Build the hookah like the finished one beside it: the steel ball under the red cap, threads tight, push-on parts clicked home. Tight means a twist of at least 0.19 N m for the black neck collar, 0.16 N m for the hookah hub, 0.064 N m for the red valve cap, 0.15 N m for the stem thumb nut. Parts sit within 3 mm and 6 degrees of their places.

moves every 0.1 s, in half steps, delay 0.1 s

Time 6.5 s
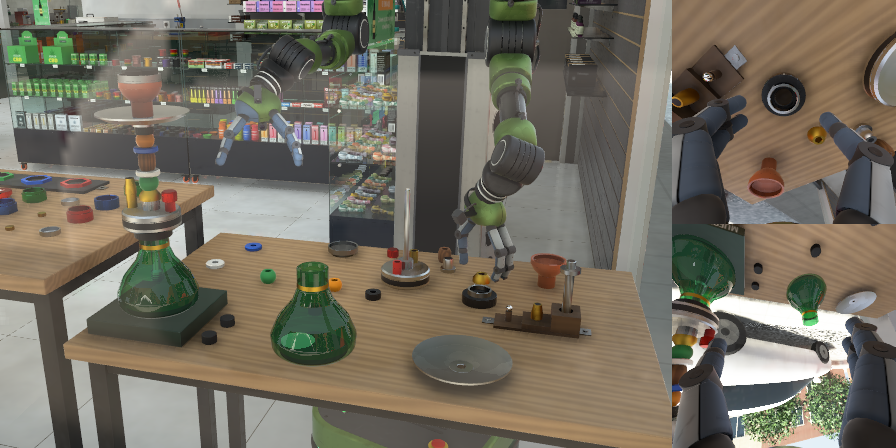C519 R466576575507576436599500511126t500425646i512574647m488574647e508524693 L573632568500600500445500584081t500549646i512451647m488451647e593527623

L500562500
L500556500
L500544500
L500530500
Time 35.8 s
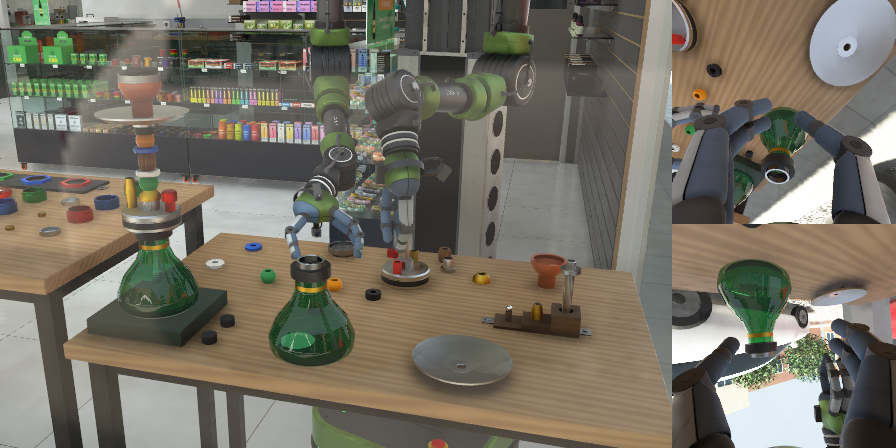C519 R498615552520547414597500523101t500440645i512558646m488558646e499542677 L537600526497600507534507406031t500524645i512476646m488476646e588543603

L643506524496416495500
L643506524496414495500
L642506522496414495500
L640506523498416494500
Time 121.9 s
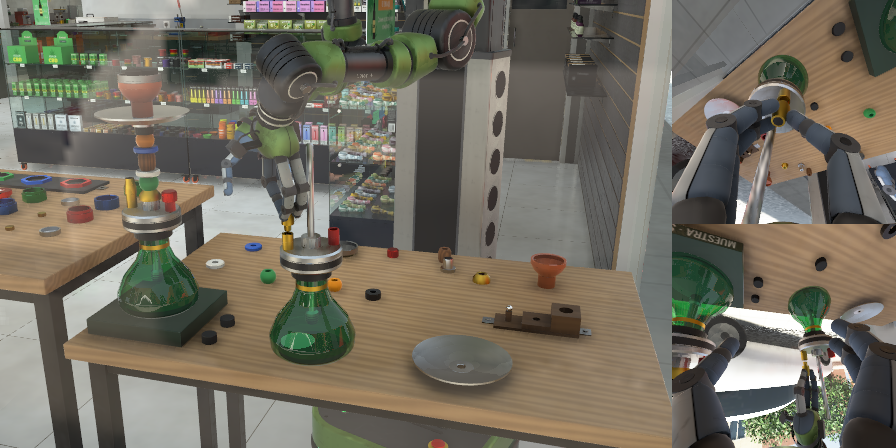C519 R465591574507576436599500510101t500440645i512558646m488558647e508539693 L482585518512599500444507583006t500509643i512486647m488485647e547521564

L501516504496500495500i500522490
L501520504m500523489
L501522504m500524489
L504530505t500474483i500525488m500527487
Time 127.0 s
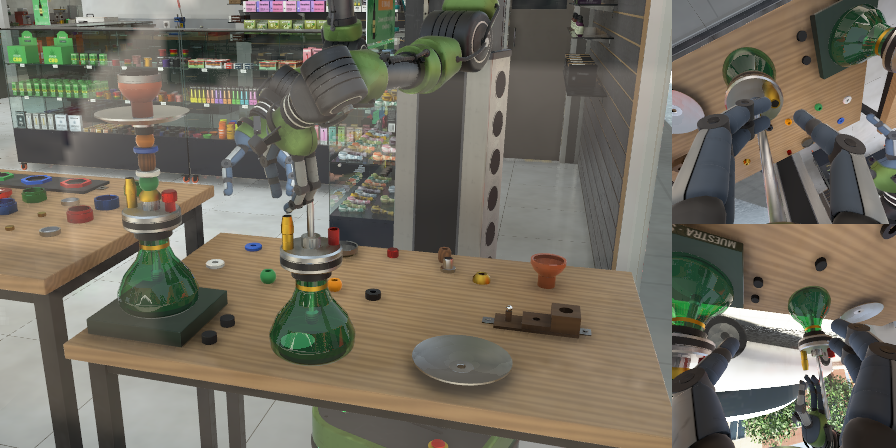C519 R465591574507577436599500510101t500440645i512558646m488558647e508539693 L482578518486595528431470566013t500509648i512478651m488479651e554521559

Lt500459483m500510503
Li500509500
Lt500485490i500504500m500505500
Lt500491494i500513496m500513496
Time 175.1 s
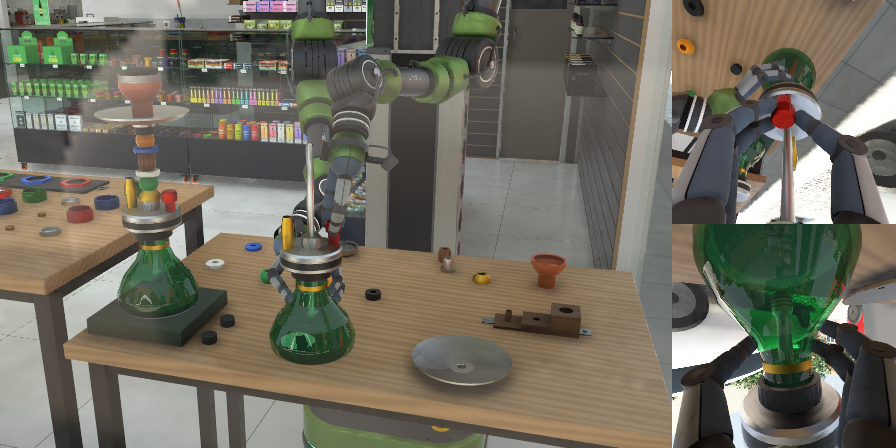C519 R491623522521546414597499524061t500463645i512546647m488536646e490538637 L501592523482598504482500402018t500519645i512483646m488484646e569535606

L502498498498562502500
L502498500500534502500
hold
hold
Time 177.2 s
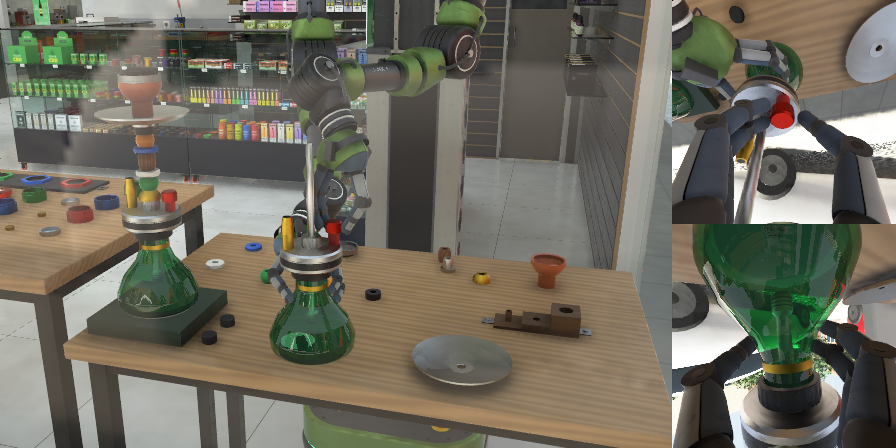C519 R491623522521546414597499524061t500463645i512546647m488536646e491538637 L502592523490598483586499448029t500524645i512477647m488477647e555528600

L502498502500490500500
hold
hold
hold
Lt500496500i500505500m500506500
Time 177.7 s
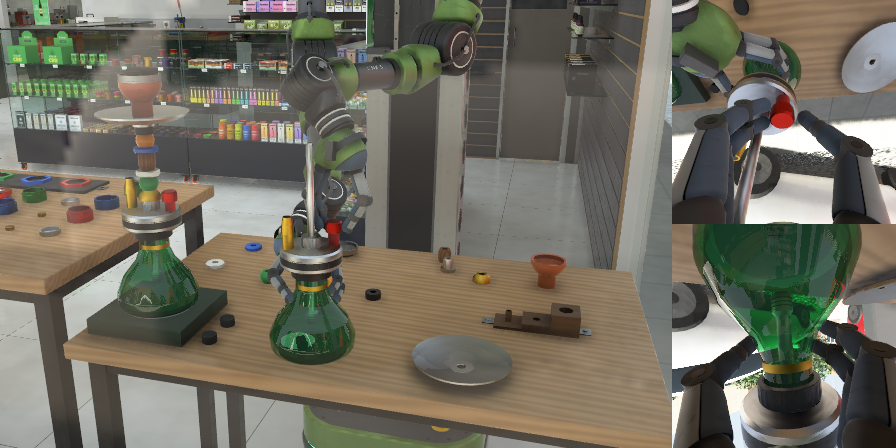C519 R491623522521546414597499524061t500463645i512546647m488536646e490538637 L502592523491598483588499452029t500524645i512477647m488477647e555527600

L500500502500502500500
Lt500496500i500505500m500506500
L500498502500508500500t500496501i500505500m500506500
L502498500500528500500t500501500i500505500m500501499
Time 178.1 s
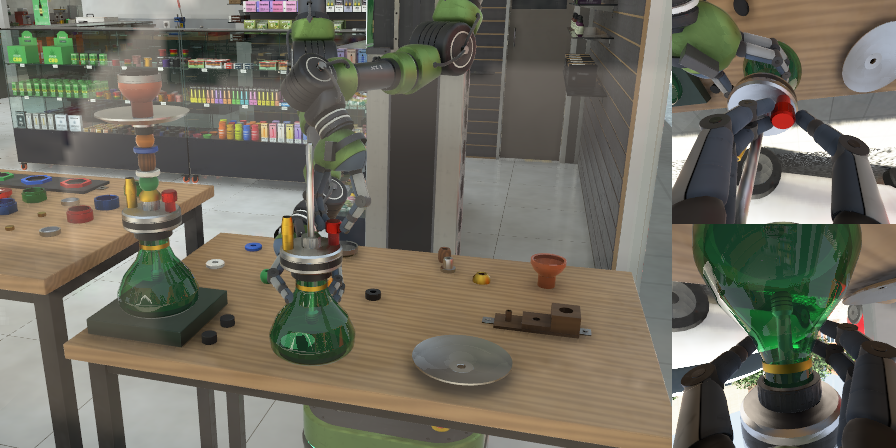C519 R491623522521546414597499524061t500463645i512546647m488536646e491538637 L501592523491598483587499451021t500520646i512482647m488482647e555527600

L504498500500556500500t500497499i500502499m500503499
L504500498500582500500t500492496i500505497m500506497
L504500498500602500500t500488496i500508497m500509497
L504498498500610500500t500491497m500508498
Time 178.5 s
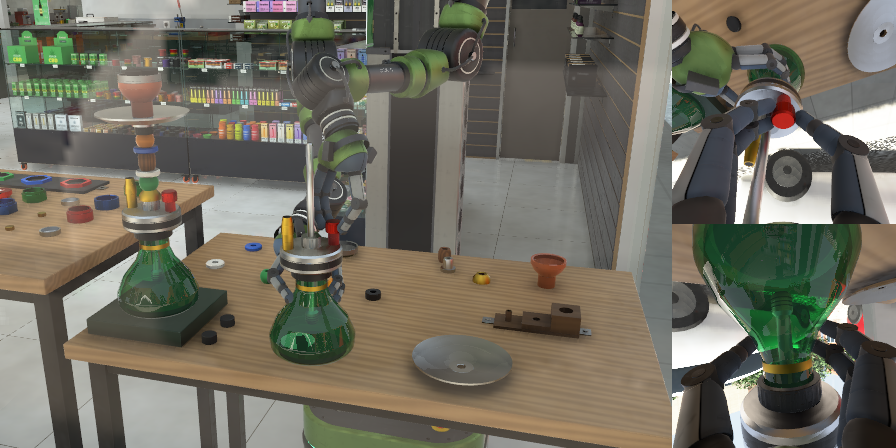C519 R491623522521546414597499524061t500463645i512546647m488536646e491538637 L501592523485598489560500420019t500519645i512483646m488483646e561532604

L502498498500614500500i500507498m500507498
L502498498498616500500t500491497
L502498498498614502500t500489496i500508497m500508497
L502498498498606502500i500509497m500509497
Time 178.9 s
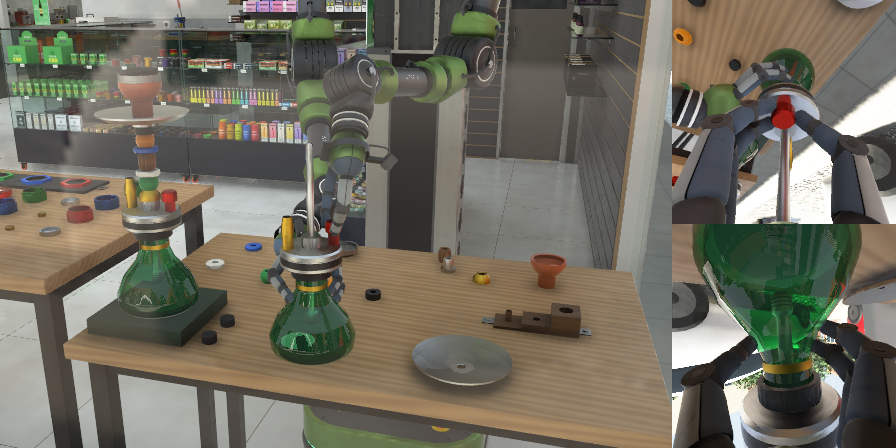C519 R491623522521546414597499524061t500463645i512546647m488536646e490538637 L501592523482598501497501400018t500519645i512483646m488484647e568535606

L500498498498592502500
L500496498498562500500
hold
L502496500498512500500
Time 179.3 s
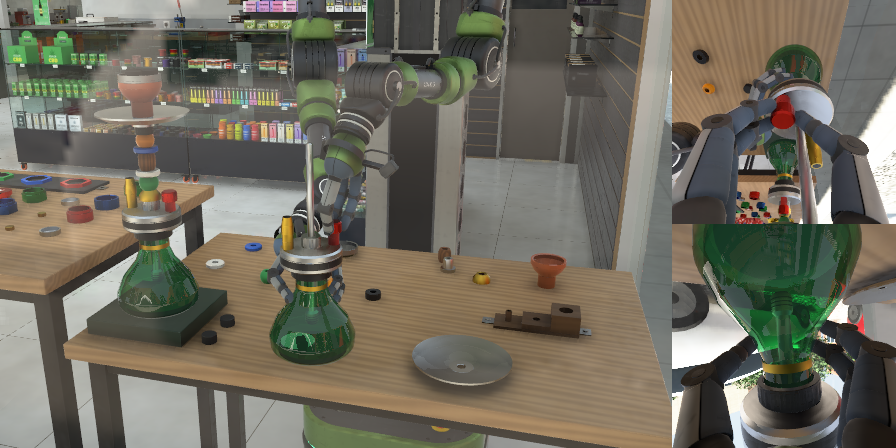C519 R491623522521546414597499524061t500463645i512546647m488536646e490538637 L501592523483598508457500410018t500519645i512483646m488484647e570534604

hold
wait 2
Lt500494498i500505498m500505498
L502498502500494500500t500501500i500501500m500501500
L502498502500470500500t500502500i500498500m500499500
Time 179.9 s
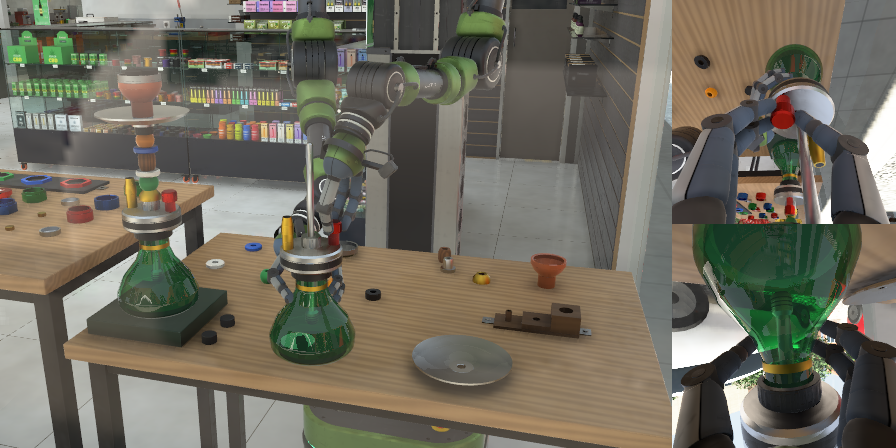C519 R491623522521546414597499524061t500463645i512546647m488536646e491538637 L501592523483598508456500410019t500519645i512483647m488483647e570535604

L502498504500442500500t500503500i500497500m500497500
L502498504500416500500t500503500i500497500m500497500
L502500506500398500500i500497500
L502498504498388500500t500501500i500497500m500496500
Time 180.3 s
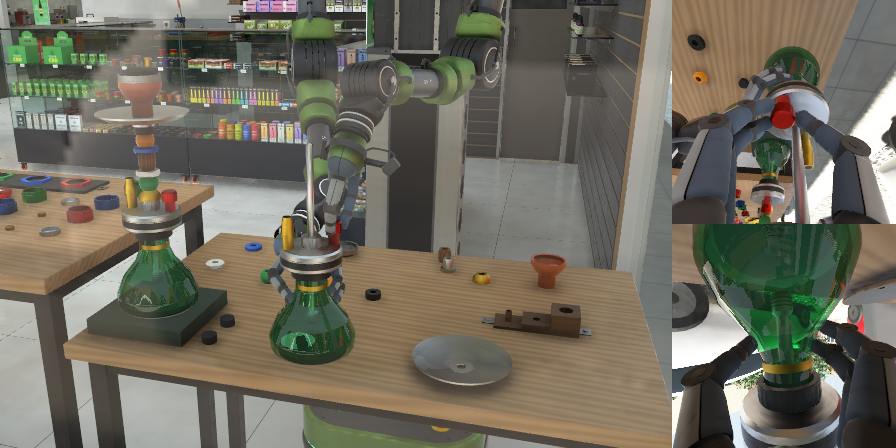C519 R491623522521546414597499524061t500463645i512546647m488536646e490538637 L502592523482598503488500401025t500522645i512480647m488480647e569535606

L500498504498384500500m500497500
L500498502498384500500t500501501
L500496502498386500500
L500498502498394500500
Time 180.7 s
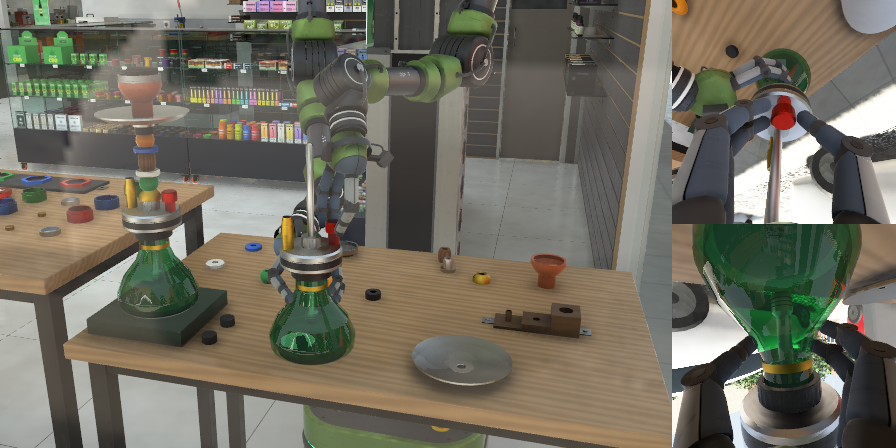C519 R491623522521546414597499524061t500463645i512546647m488536646e491538637 L502592523485598489559500420029t500524646i512478647m488477647e562532604

L500496504498406500500
L500496502498436498500
hold
L502498502
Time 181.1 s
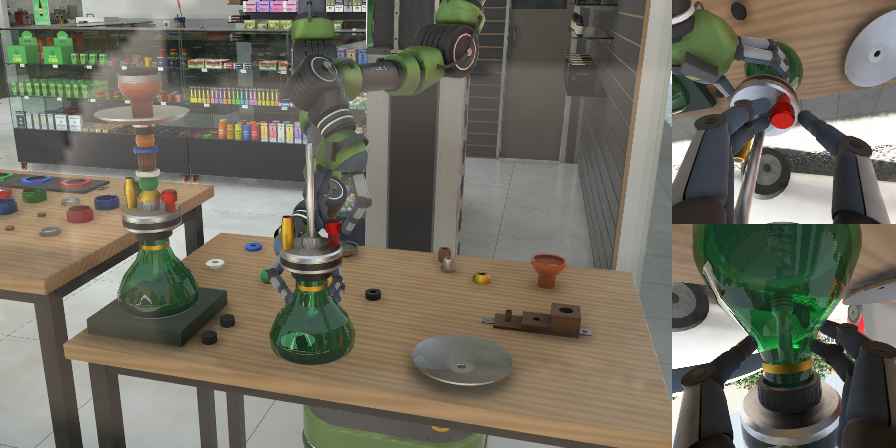C519 R491623522521546414597499524061t500463645i512546647m488536646e491538637 L502592523491598483587499450030t500524646i512477647m488477647e555527600

hold
hold
Lt500495500i500504500m500505500
L500498502500502502500t500494500i500505500m500506500
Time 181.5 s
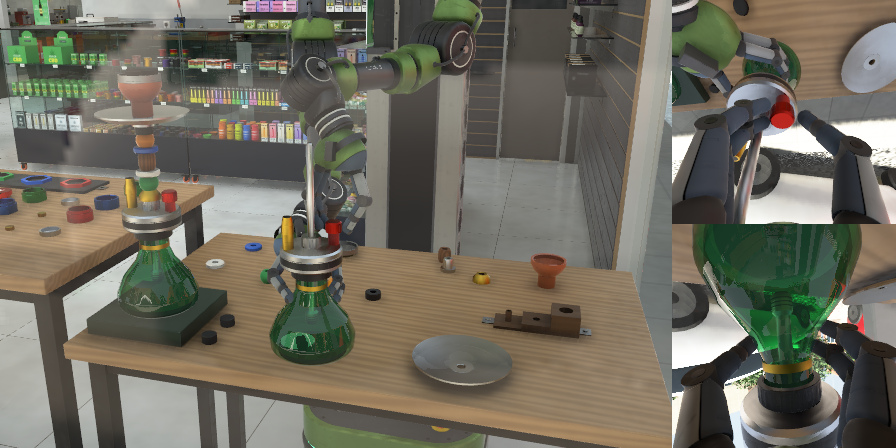C519 R491623522521546414597499524061t500463645i512546647m488536646e490538637 L502592523492598483588499452026t500522646i512479647m488479647e554527600

Lt500494500i500505500m500506500
L502498502500508500500t500494500i500505500m500506500
L502500500500530500500t500499499i500502500m500502499
L502500500500556500500t500494497i500504498m500505498
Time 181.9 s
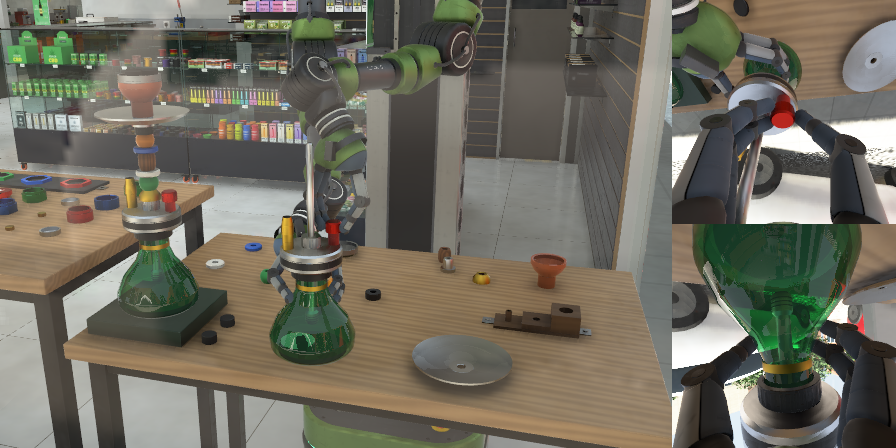C519 R491623522521546414597499524061t500463645i512546647m488536646e490538637 L502592523490598484583499444020t500520646i512482647m488482647e555528600

L502500500500582500500t500489495i500507497m500508496
L502498500500600500500t500485494i500510496m500511496
L502498500500610500500
L502498498500616500500m500509497
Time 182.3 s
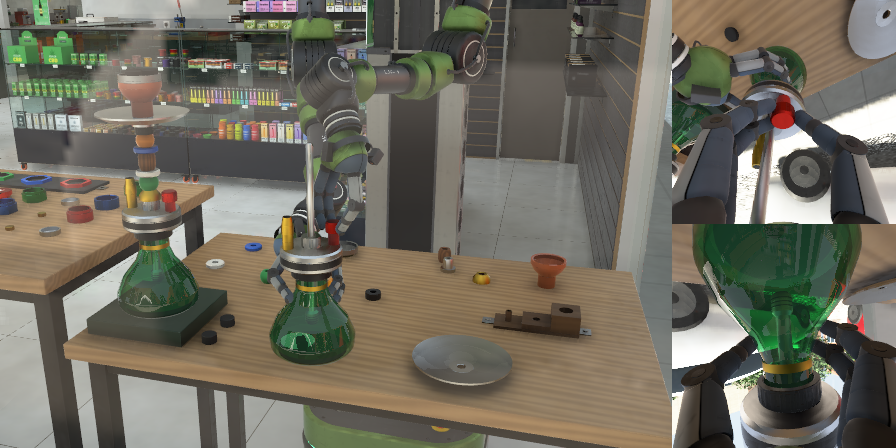C519 R491623522521546414597499524061t500463645i512546647m488536646e490538637 L502592523484598492546500411018t500518645i512483646m488484646e563533605

L502498500498616500500
L502498500498614502500
L500498500498606502500
L500498500500594502500
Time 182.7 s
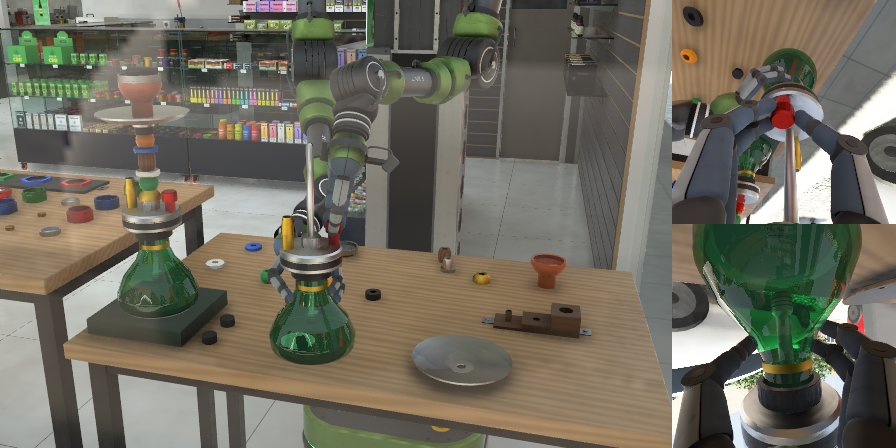C519 R491623522521546414597499524061t500463645i512546647m488536646e490538637 L501592523482598503482500402018t500518645i512483646m488484646e569535606

L500496500500562502500
L502496500500532502500
hold
hold
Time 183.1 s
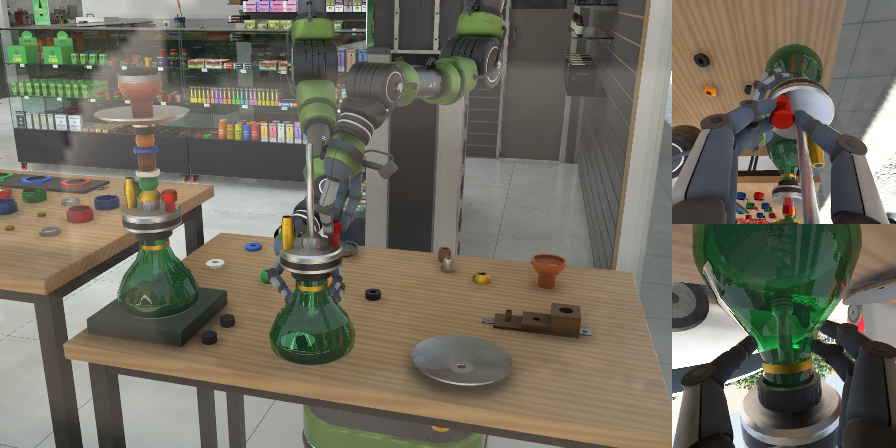C519 R491623522521546414597499524061t500463645i512546647m488536646e490538637 L501592523483598508456500410018t500518645i512483646m488483646e570534604

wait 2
L502498502t500493498i500504499m500505499
L502498502500494500500t500501500i500501500m500501500
L502498504500472500500t500502500i500499500m500499500
L502498504500444500500t500503500i500497500m500497500
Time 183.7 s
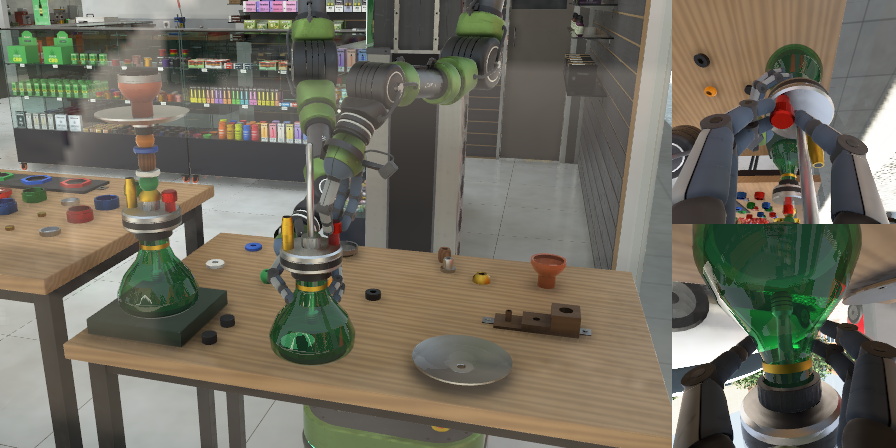C519 R491623522521546414597499524061t500463645i512546647m488536646e490538637 L501592523483598507464500407021t500520645i512482646m488482647e570535604

L502498506500416500500t500503500i500496500m500496500
L502500504498398500500
L502498504498388500500
L500498504498384500500m500498500
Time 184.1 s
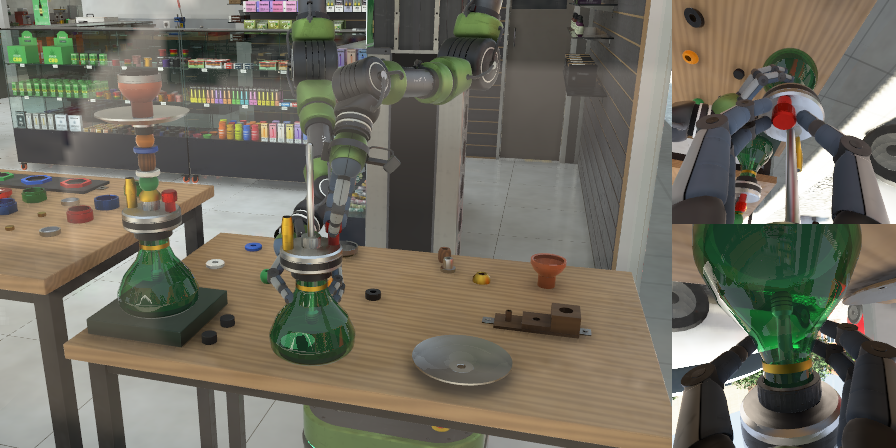C519 R491623522521546414597499524061t500463645i512546647m488536646e491538637 L502592523482598497521501402027t500523645i512478646m488479647e568535606

L500496502498384500500i500499500
L500496502498386500500t500501500
L500498502498394500500i500499500
L500498504498406498500
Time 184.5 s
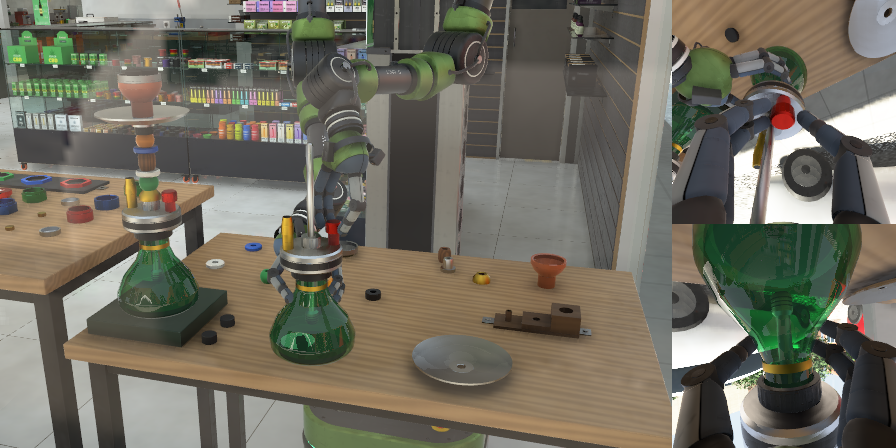C519 R491623522521546414597499524061t500463645i512546647m488536646e491538637 L502592523487598485576500435029t500524645i512478647m488477647e559530603

L500496502498436498500
L500496502
hold
hold
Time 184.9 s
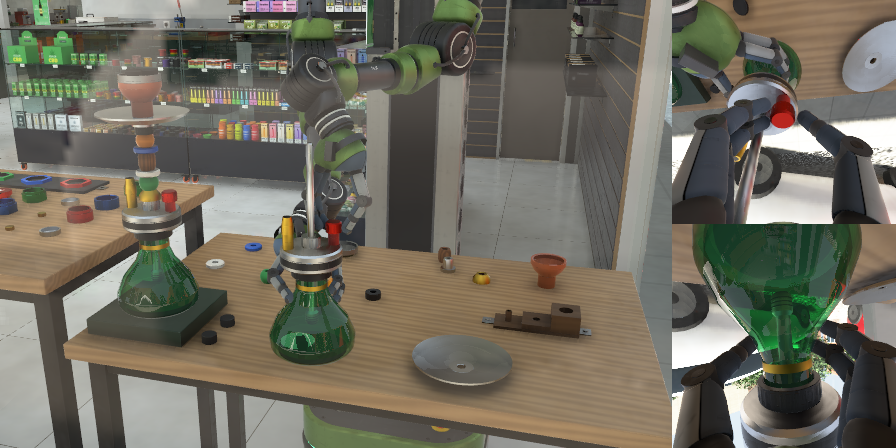C519 R491623522521546414597499524061t500463645i512546647m488536646e491538637 L502592523492598482588499452029t500524645i512477647m488477647e554527600

hold
Lt500496500i500504500m500505499
L502498502500502500500t500495500i500505500m500506499
Lt500495500i500505500m500506500
L502500502500508500500t500495500i500505500m500505500
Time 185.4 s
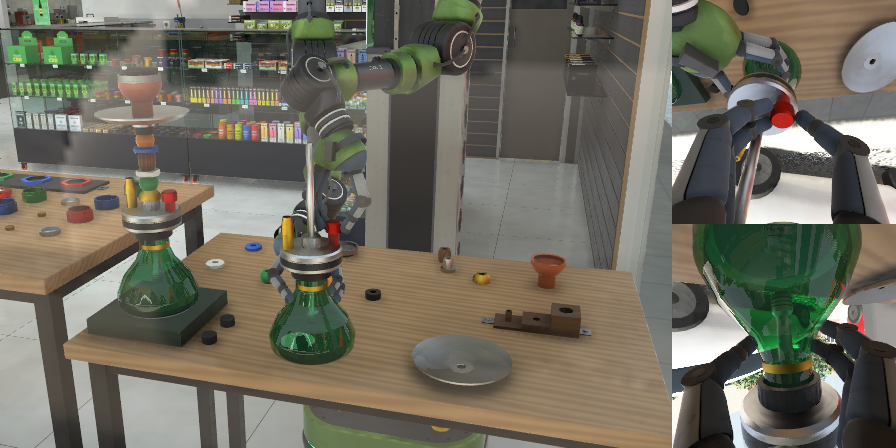C519 R491623522521546414597499524061t500463645i512546647m488536646e490538637 L502592523492598483588499452021t500520646i512481647m488481647e554527600

L502500500500528500500t500501500i500505500m500499500
L502500500500556500500t500497499i500502499m500502499
L504500500500582500500t500492497i500505498m500506498
L504500500500602500500t500487495i500508497m500509497
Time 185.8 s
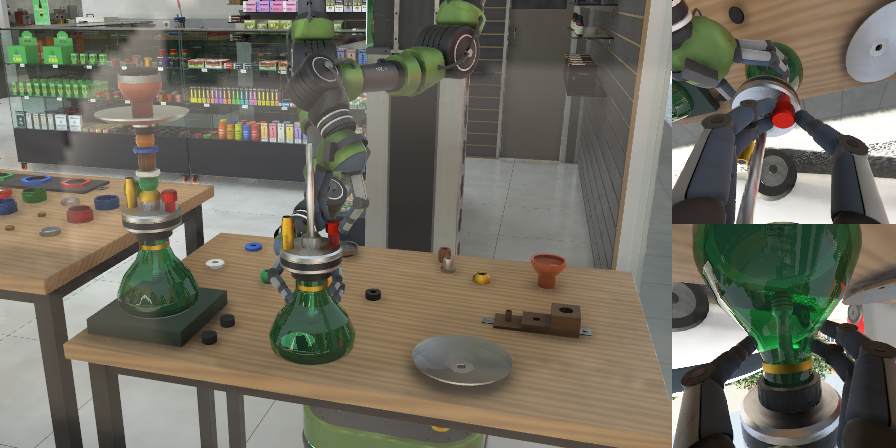C519 R491623522521546414597499524061t500463645i512546647m488536646e491538637 L501592523487598486572499430020t500519645i512482647m488483646e559530603

L504498500500612500500t500489496m500507497
L502498498500614500500t500489496i500508497m500508497
L502498498500616500500t500488495i500509496
L502498498500614502500i500509497
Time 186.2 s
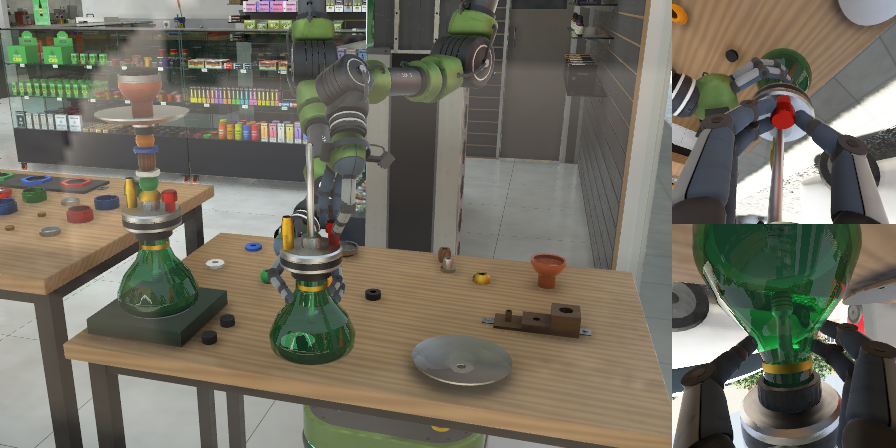C519 R491623522521546414597499524061t500463645i512546647m488536646e490538637 L501592523482598498514500401018t500518645i512483646m488484646e567534606

L502498498498606502500
L500496500498592502500t500488496m500508497
L500496500498562502500
hold
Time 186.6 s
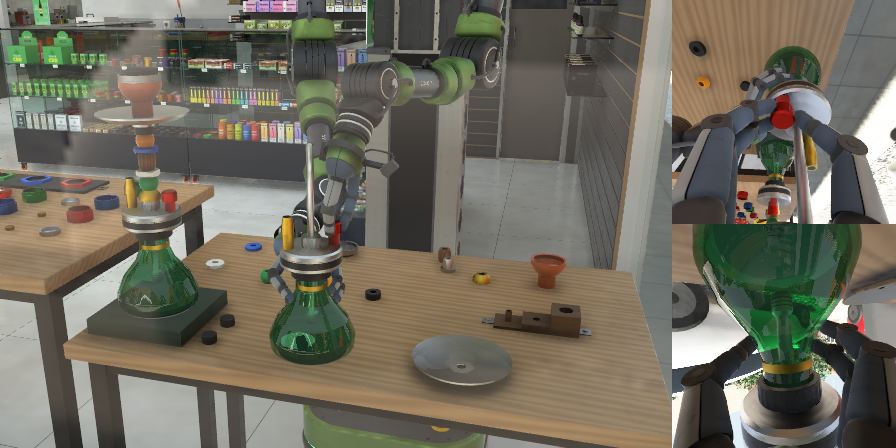C519 R491623522521546414597499524061t500463645i512546647m488536646e490538637 L501592523484598507458500409018t500518645i512483646m488483646e570535604

L502496500500512502500
hold
hold
hold
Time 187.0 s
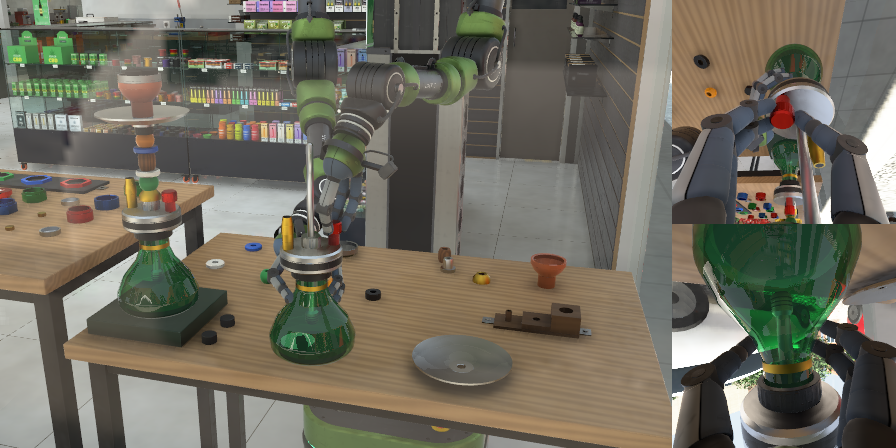C519 R491623522521546414597499524061t500463645i512546647m488536646e491538637 L501592523483598508455500411018t500518645i512483646m488483646e570534604

L502498502t500494498i500505498m500505499
L502498502500494500500t500501500i500501500m500501500
L504498504500470500500t500502500i500499500m500499500
L504498504500442500500t500503500i500497500m500497500
L504498504500416500500t500503500i500496500m500496500
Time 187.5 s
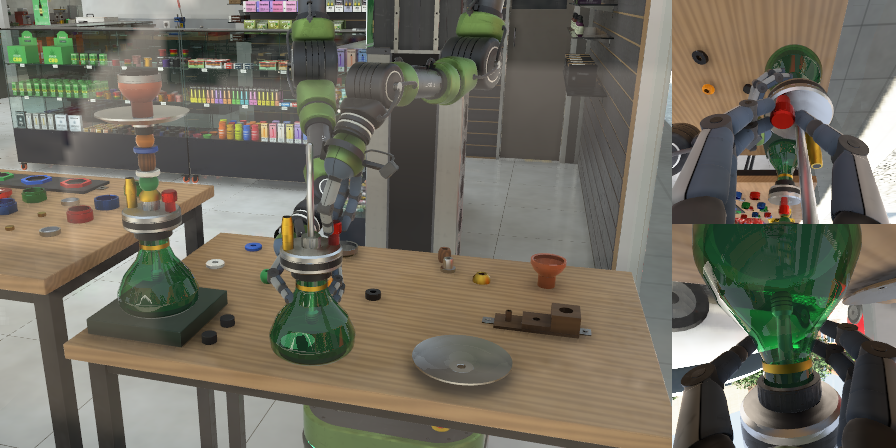C519 R491623522521546414597499524061t500463645i512546647m488536646e490538637 L502592523482598505474500403023t500521645i512481647m488481646e570535605

L502498506500398500500
L500498504498388500500
L498498504498384500500i500498500
L500498502498384500500
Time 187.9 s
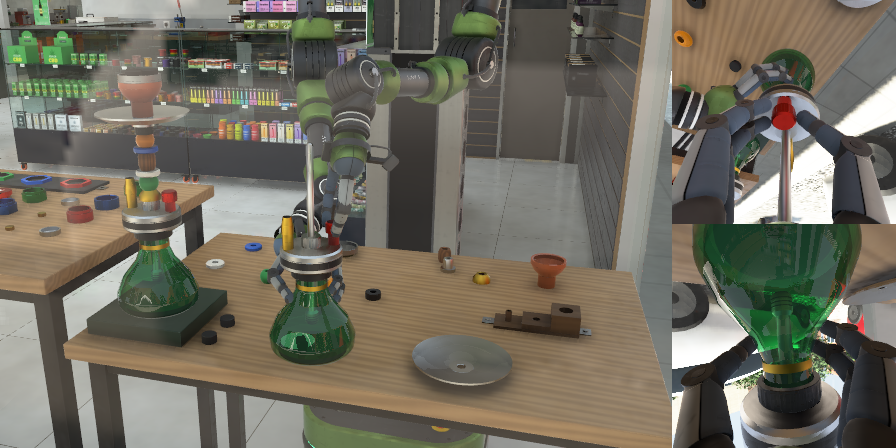C519 R491623522521546414597499524061t500463645i512546647m488536646e490538637 L502592523482598495529500404027t500523645i512478647m488478647e566534606

L500496502498386500500t500501500m500499500
L500496502498392500500
Rt500532492i500474495m500473492 L500496504498406498500
L500496502498438498500
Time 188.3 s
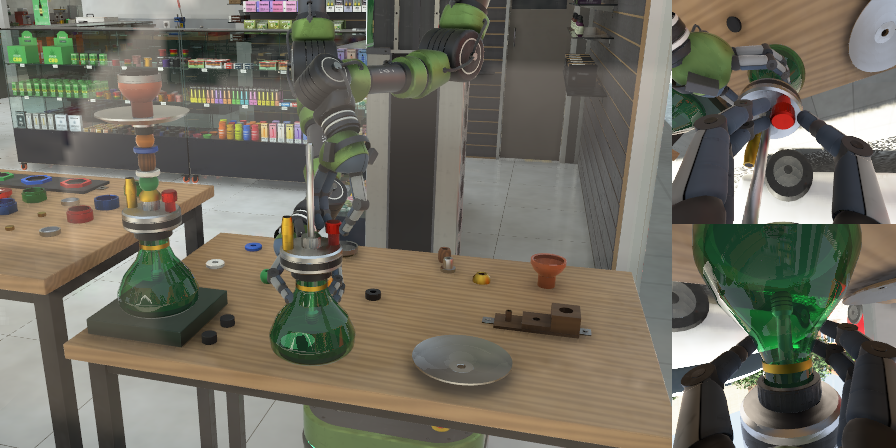C519 R491623522521546414597499524061t500463645i512546646m488536646e491538637 L502592523489598484580500441029t500523645i512477647m488478647e557529601

L500498502500468500500
L502498502500490500500
hold
hold
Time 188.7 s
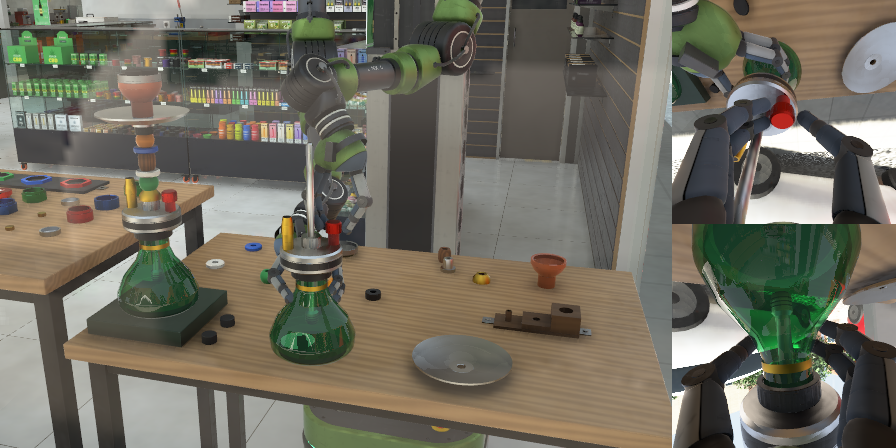C519 R491623522521546414597500523060t500462645i512545646m488535646e491538637 L502592523491598483588499452029t500524645i512477647m488478647e555527600

hold
Lt500496500i500505500m500505500
L500500500500502500500
Lt500496500i500505500m500505500
L502498502500508500500t500496500i500505500m500505500
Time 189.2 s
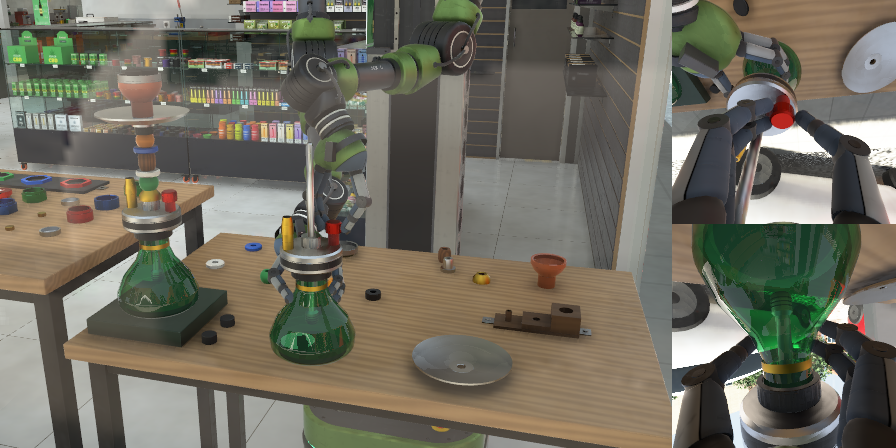C519 R491623522521546414597500523060t500462645i512545646m488535646e491538637 L502592523491598483587499452022t500520645i512481647m488481647e554527600

L502498502500528500500t500499501i500506500m500501500
L502498500500554500500t500497499i500504499m500503499
L504500500500582500500t500492496i500506497m500507497
L504500498500602500500t500489495i500507496m500508496
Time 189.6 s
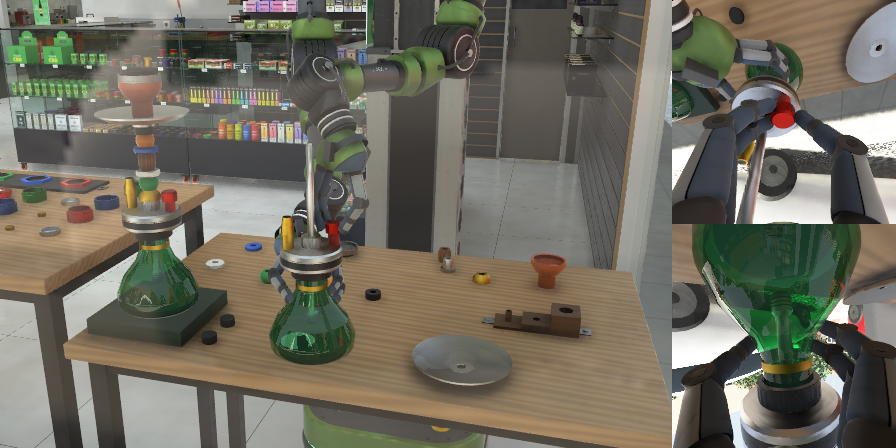C519 R491623522521546414597500523060t500463645i512545646m488535646e491538637 L502592523486598487566500425019t500519645i512483647m488483646e559530602

L504498498500612500500t500492497i500506497m500506498
L502498498500614500500t500491497i500506498m500507498
L502498500498616502500t500490497i500508498m500508498
L500498498498614502500t500489496i500509497m500509497
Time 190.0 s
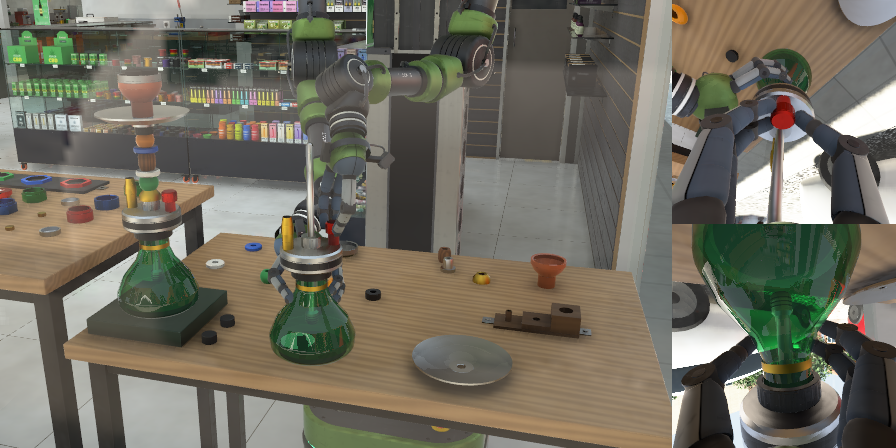C519 R491623522521546414597500523060t500463645i512545646m488535646e491538637 L501592523482598498514501401018t500519644i512483646m488483646e567534606

L500498498498606502500i500508497
L500498498498592502500
L500496500498562502500
hold
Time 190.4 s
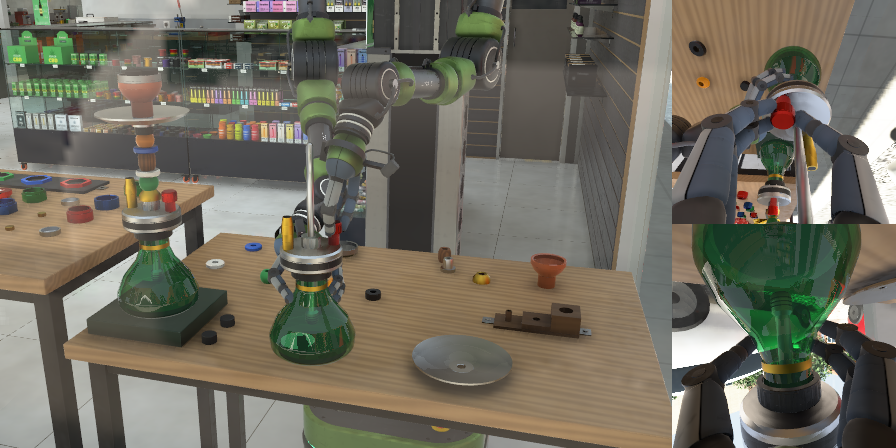C519 R491623522521546414597500523060t500463645i512545646m488535646e491538637 L501592523483598507460500408018t500518644i512483646m488483646e570535604

L502496500500512502500
hold
hold
L502496502500500500500
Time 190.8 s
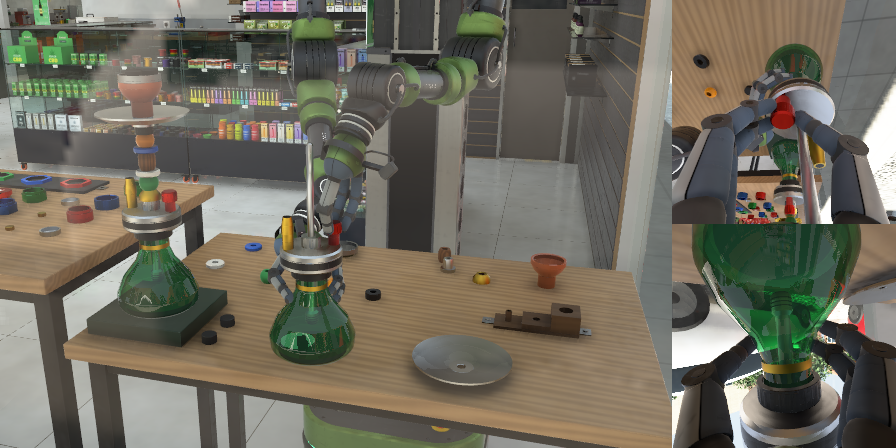C519 R491623522521546414597500523060t500463645i512545646m488535646e491538637 L501592523483598508455499411018t500519645i512483646m488483646e570535604

Lt500494499i500504499m500504499
Lt500499500i500501500m500501500
L502498502500484500500t500501500i500498500m500499500
L502498502500458500500t500503500i500497500m500497500
L502498504500428500500
L502500506500404500500i500498500
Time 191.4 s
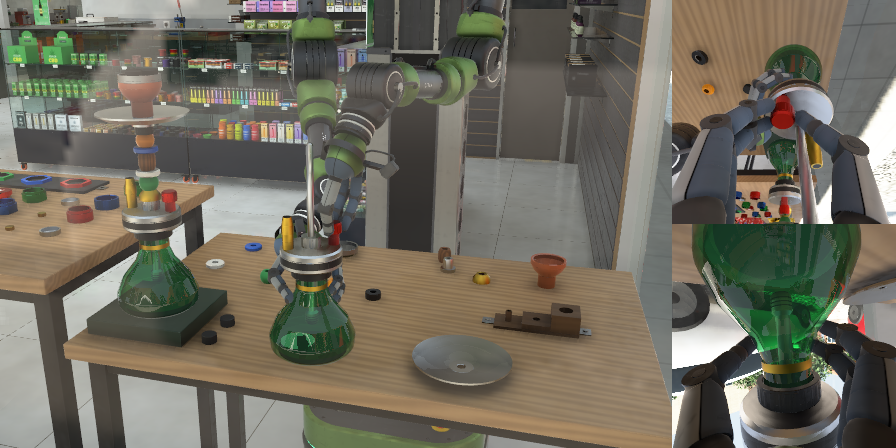C519 R491623522521546414597500523060t500462645i512545646m488535646e491538637 L502592523482598506468500405023t500521645i512481647m488481647e570535605

L500500506500392500500i500498500m500498500
L500498504498386500500i500498500m500498500
L500496502498384500500i500498500
L500496502498384500500
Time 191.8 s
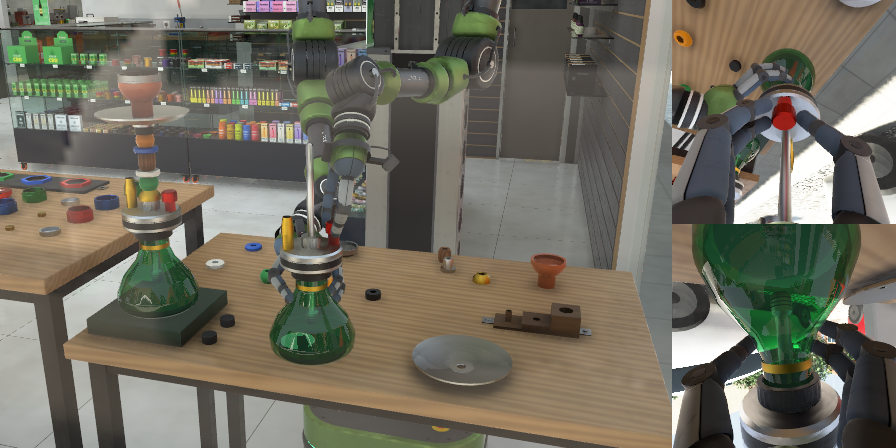C519 R491623522521546414597500523060t500462645i512545646m488535646e491538637 L502592523482598495529501404026t500522645i512479647m488479647e565534606

L498496502498388500500
L498498502498398498500t500501500i500499500m500499500
L500498502498422498500
L502498502500454498500
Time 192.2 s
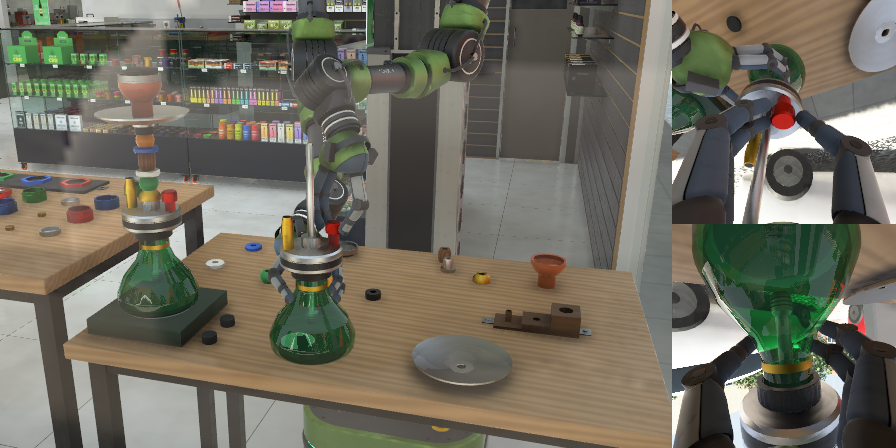C519 R491623522521546414597500523060t500462645i512545646m488535646e491538637 L502592523489598484580500440028t500523645i512478647m488478647e556528601

L502498502500480500500t500501500
L502498502
hold
hold
